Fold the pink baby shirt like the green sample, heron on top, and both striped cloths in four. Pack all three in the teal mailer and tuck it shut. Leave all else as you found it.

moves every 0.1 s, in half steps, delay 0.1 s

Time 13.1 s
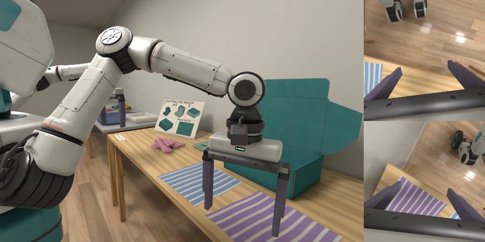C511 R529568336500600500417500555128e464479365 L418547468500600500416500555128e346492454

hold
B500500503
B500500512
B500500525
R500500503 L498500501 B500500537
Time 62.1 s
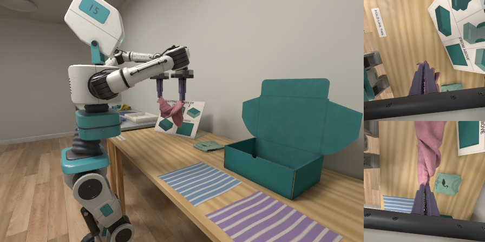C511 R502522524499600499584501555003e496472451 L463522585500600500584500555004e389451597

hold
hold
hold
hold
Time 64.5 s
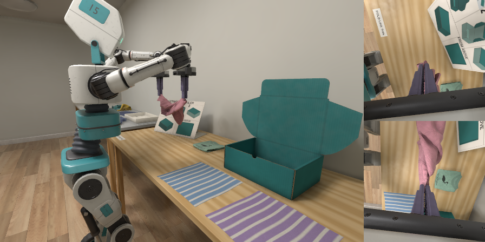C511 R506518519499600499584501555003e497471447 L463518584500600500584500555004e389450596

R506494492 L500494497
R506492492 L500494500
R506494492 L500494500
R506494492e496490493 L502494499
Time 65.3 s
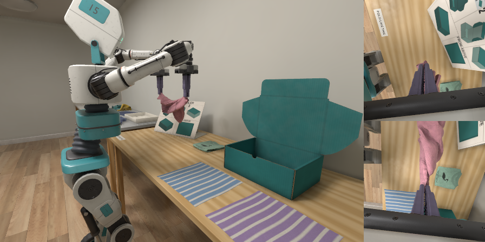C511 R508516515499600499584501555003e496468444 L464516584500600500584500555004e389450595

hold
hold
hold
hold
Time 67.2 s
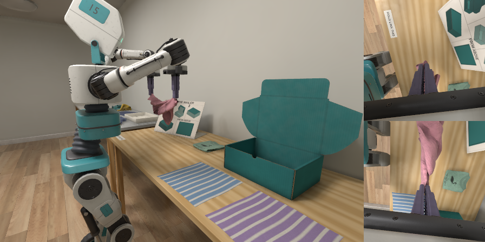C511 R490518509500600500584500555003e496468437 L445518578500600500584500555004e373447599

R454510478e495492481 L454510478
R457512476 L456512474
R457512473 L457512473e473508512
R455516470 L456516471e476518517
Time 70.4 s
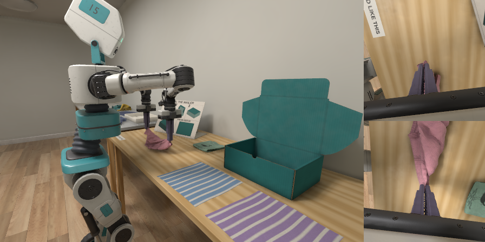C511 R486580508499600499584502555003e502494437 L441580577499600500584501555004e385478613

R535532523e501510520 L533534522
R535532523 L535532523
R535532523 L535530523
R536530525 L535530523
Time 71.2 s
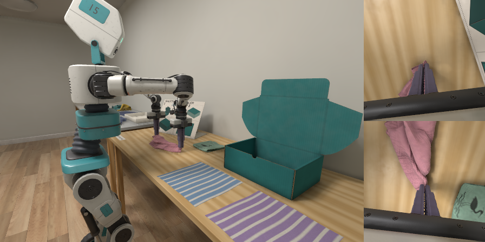C511 R502594518499600499584502555003e502501448 L457594587499600500584501555004e397488611

R514512511 L517512512
R507504505
hold
L500500500
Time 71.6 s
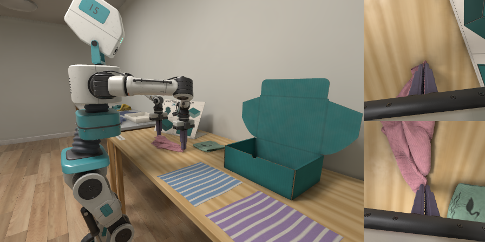C511 R504595519499600499584501555003e502503449 L459595588500600500584500555004e398490610

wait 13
R500500500500500500537 L500500500500500500536
hold
hold
hold
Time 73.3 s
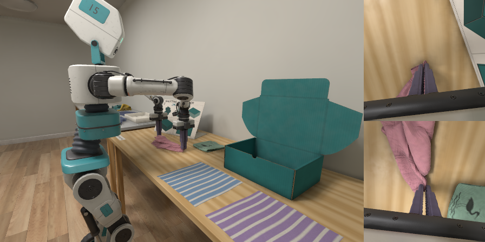C511 R504595519499600499584501554028e502503449 L459595588500600500584500555004e398490610

hold
hold
hold
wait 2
R502490499 L500490503
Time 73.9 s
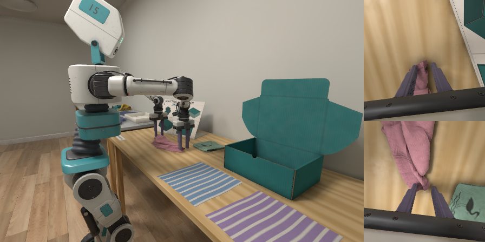C511 R504595519499600499584501555040e502503449 L459595588500600500584500555040e398490610

R502476499 L498476504
R500454497 L495456504
R499440496 L496440501500500500503
R493436498 L495436497
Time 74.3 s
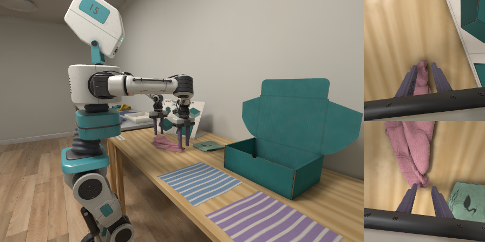C511 R504588519499600500584501555040e502498447 L458588589500600500584500555040e395485611

R483438501500500500505 L494438489500500500506e485462497
R471442506 L490442485
R464444509500500500511e496466508 L485444476501500502505
R455446514 L483446467
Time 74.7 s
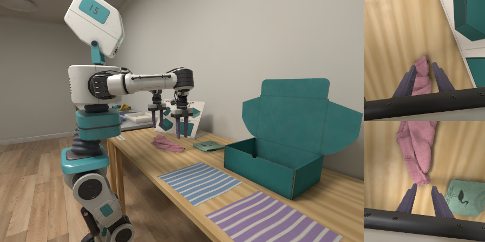C511 R500574520500600500584500555043e502491446 L457574586500600500584500555051e391477611

R445450514498500501506 L481448461498500501507
R436452519 L480452454
R431456523500500500503 L479456450
R444470517 L484470459
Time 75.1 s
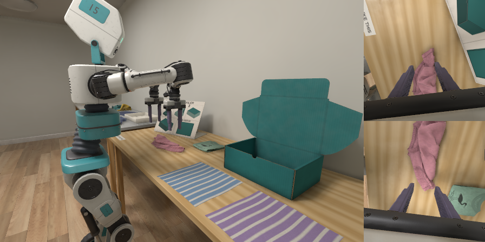C511 R487563524500600499584501554060e500485452 L452563577500600500584500555058e389471610

R465482511 L490484472
R484494505 L496494485
L500498497500500500503
hold
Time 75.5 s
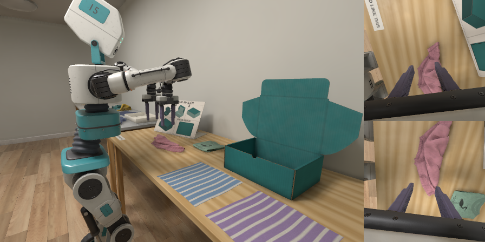C511 R480560526500600500584500554060e499484454 L450560572500600500584500555058e389469609

hold
hold
hold
hold
R500502500500502500500 L500502500500504500500
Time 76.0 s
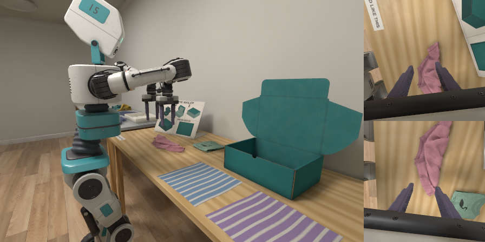C511 R480560526500600500584501554060e499484454 L450560572500600500584500555061e389469609

R500502500500506500497 L499504498500510500497
R500506497500514500500 L499506498500520500500
R499508496500518500500 L499508498500528500500
R501510494500520500500 L499508498500532500500
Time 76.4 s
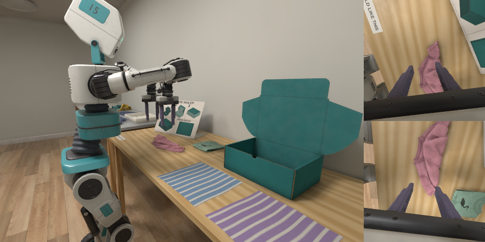C511 R480561526500600500588501548060e500484454 L450561572500600500589500545061e389471609

R502510496500520500496 L500508500500532500500
R500510497500520500500 L500510500500532500496
R499510496499520498500 L499512498500532500494
R499510496499520498500 L499512498500530500500
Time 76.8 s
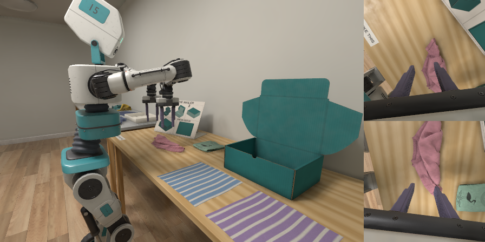C511 R480563525500600500594501534054e500485453 L450563572500600500598500522052e389473610

R500510497500518500496 L499510498500530500500
R502512496500518500500e501498494 L500510497500532500500
R502512496500518500500e501498494 L500512497500532500496
R500510497502518499500e500500497 L499512498500530500500
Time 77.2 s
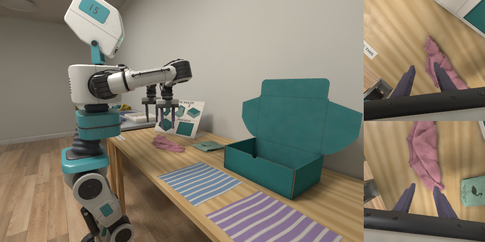C511 R480565524500600499598500520050e500485453 L450565571500600500600500497048e390475610

R497512497500518500496e502502496 L499512498500530500500
R499512496500516500500 L502512499500532500500
R500512497500516500500 L502512499500532500497
R500512497500516500500 L500512497500530500500
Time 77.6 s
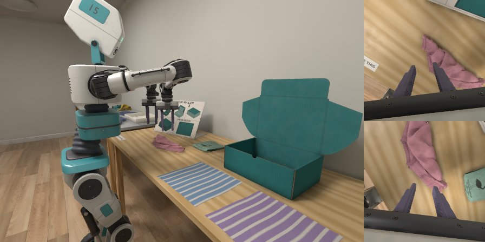C511 R480568523500600500600500508046e500485453 L450568571500600500597500476048e391476611

R500512497500516500497 L499512498500530500500e503504500
R499512498500516500500 L499512498500532500500e503504500
R499514498500516500500 L499512498500532500497e501506502
R499514498500516500500 L500514497498530501500e501506502
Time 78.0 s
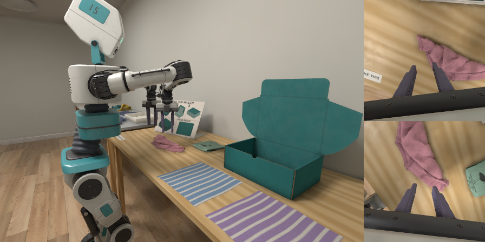C511 R480571523500600500600500494043e500487453 L450571571500600500587500451042e392478611

R499514498500514500497 L502514499500530500500
R499514498500514500500 L502514499500532500500
R499514498500514500500 L499514498499532498497
R500514500500514500500 L499514498499530498500
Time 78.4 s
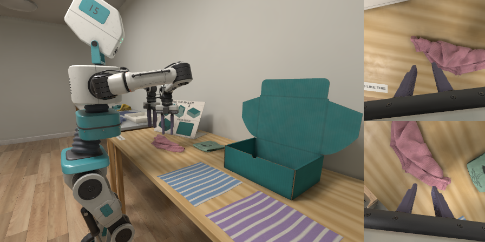C511 R480574522500600500598500482040e500488453 L450574570500600500573500431039e392480611

R500514500500514500500 L500514497500530500500
R499514498502514499500 L500514497500532500500
R499514498502512499496 L500514497500532500500
R500514500500512500500 L500516497500530500500
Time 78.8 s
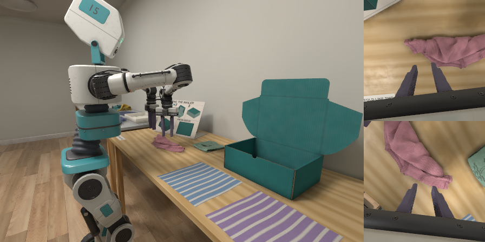C511 R480577522500600500596500472040e501490453 L450577570500600500554500416039e393483611

R500516500500512500495 L502516499500530500496
R499518498500512500500 L502516499500532500500
R497516500500512500500 L500516497500532500495
R498516501500512500500 L502516496500530500500
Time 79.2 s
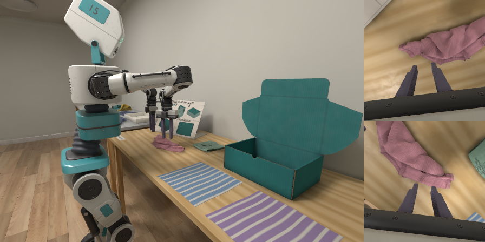C511 R479581522500600500593500463035e501491454 L450581569500600500532500405039e395485611

R500516500500512500500 L502518496500530500500
R499518498500512500500 L500518497500532500500e506502498
R497518500500510500496 L500518497500532500500
R498518501500510500500 L502518496500530500500
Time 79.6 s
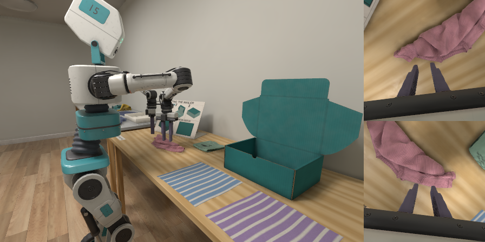C511 R479585522500600500589500455031e501494454 L450585569499600500508500400034e396487611

R500518500500510500500 L502518496499530498497
R500518500500510500500e499502506 L503518497499530498500
R498518501500510500500 L500518497500530500500
R498514501500506500500 L500514497500522500500
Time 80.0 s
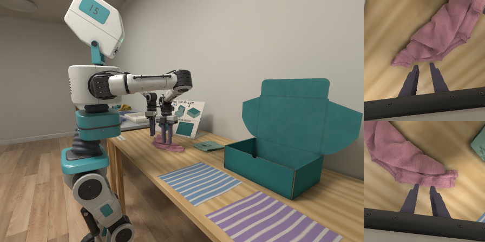C511 R479588522500600500585500448031e501495456 L451588568500600499485499401031e398489610

R500510500500504500500 L500508497500514500500
R500502500
L500500500
hold
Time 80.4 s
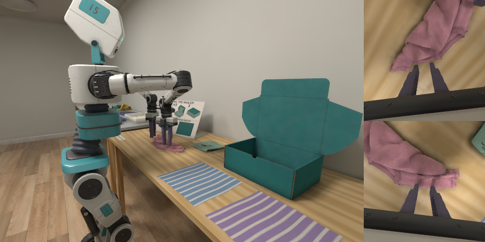C511 R479590522500600499584500446031e501496456 L451590567500600500476500403031e398490610

hold
L500502500
R500502500
R501506502 L500506500500498500500
R501510502 L500508497500494500500
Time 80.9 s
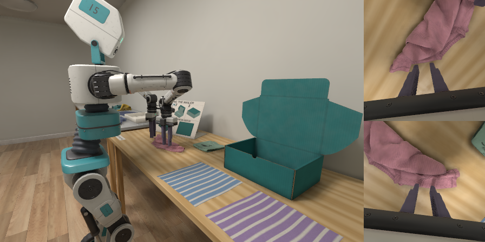C511 R479591522500600500584500446031e501496456 L451591567500600500476500403031e398490610

R498510501 L500510497500494500500
R498510501 L500512497500494500500
R500512500 L500512497
R500512500 L502512499500498500500
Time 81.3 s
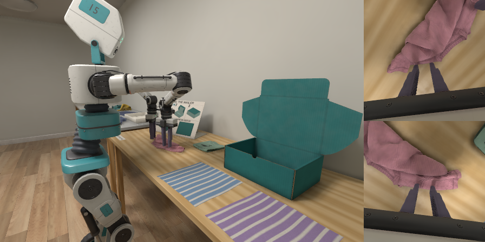C511 R479593522500600500584500446031e501497457 L451593567500600499480499402031e400491610

R501512502 L503510500
R503510500 L504510499
R503510500 L504510499
R500512500 L503510497
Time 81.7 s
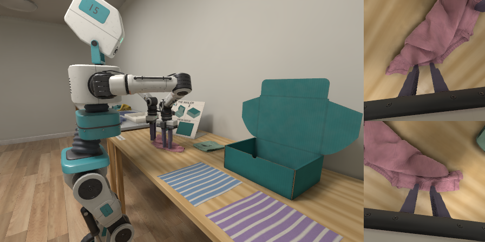C511 R479595523500600500584500446031e500499457 L451596567500600500481499402031e401493609

R500512500 L503510497
R500510500 L503510500
R500510500500500500497 L501510502
R500512500500500500509 L500510500
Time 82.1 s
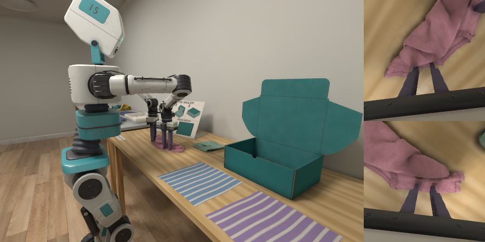C511 R479598523500600500584500446031e500500458 L452598566500600499481499402031e401494609

R500512500 L500510500
R502500499 L500500500
hold
hold
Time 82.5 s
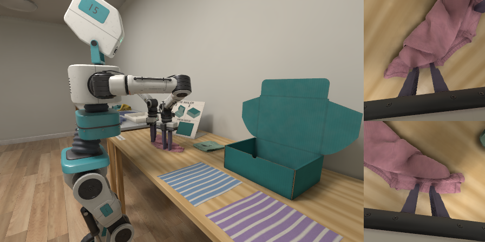C511 R479598523500600500584500446030e500500457 L452598566500600500481500402031e402494609

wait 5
R500504500 L498502501
L498504501
L500504500
R502506499 L500504500
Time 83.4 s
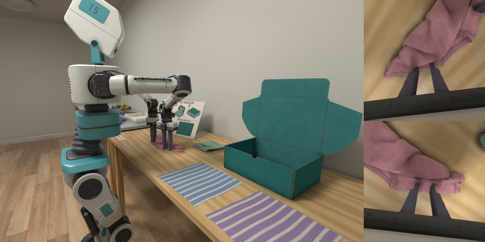C511 R479598523500600500584500446030e500500458 L452598566500600500481500402031e401494609

hold
R500506500500500500494 L500506500500500500492
hold
R502506499500500500494
hold
L498504501
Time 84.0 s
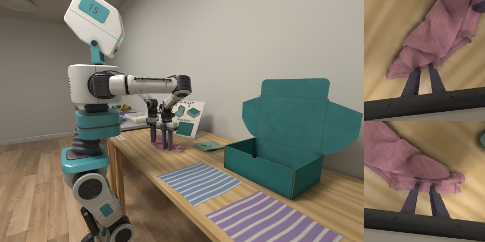C511 R479598523500600501584500446024e500500457 L452598566500600500481500402023e401495609

hold
R502506499497500500495 L500504500501500502497
hold
L498506501
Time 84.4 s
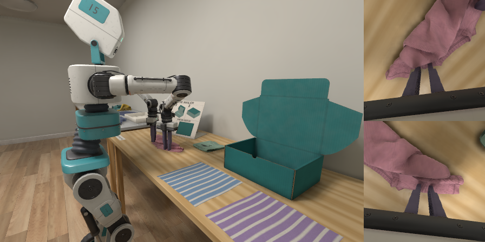C511 R479598523500600500584500446020e500500458 L452598566500600500481500402020e402494609

hold
R502506499500500500495 L498504501498498501495
hold
hold
L500506500
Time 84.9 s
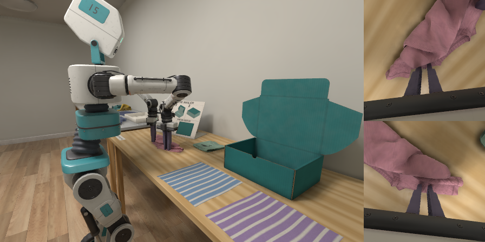C511 R479598523500600501584501446015e500500457 L452598566500600499481500402016e401495609

R500506497499500498495 L500506500501500502495
hold
L498504501
hold
R502508499498500501497 L498506501500500500497
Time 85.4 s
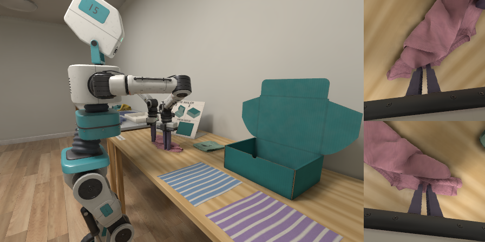C511 R479598523500600501584500446011e500500457 L452598566500600500481500402011e402495609

R502506499498500501497
hold
hold
L498504501500500503495
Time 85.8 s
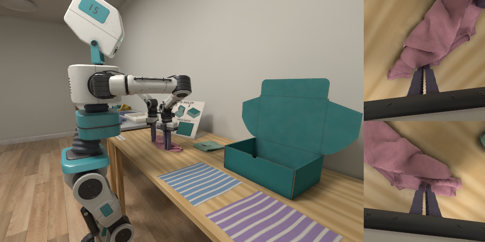C511 R479598523500600500584500446007e500500457 L452598566501600500481500402007e401495609

R500508497499500498495
hold
L498506501500500500500
hold
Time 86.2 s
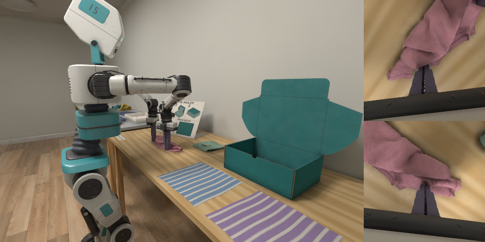C511 R479598523501600500584500446002e500500458 L452598566500600500481500402003e401495609

hold
R500506497 L498504501
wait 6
R499500496498502501500 L497496500501496502500
R495488494 L493484498501492502500
R491466492500504500500 L489462493500484500500
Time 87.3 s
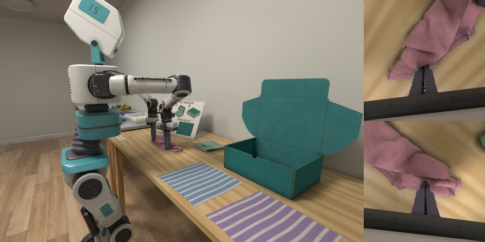C511 R479598523500600500584500445002e501500457 L451597566500600500483500401003e401494609

R487448490500506500500 L486444489500478500500
R484442490500508500500 L483438488500478500500
R485442491500506500500 L487438490500480500500
R491442492498506501500 L489438493500482503500
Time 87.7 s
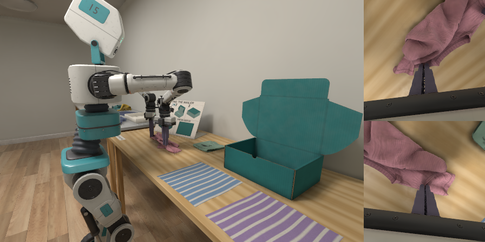C511 R476586521501600501581500441002e501493454 L448585564501600500498500400003e396487611

R495440497498506501500 L493438495500482503500
R496440498498506501500 L496438495500484500500e487464497
R497440497499506498500 L497438497500486500500e486462496
R497440497500506500500 L496436498501486502500
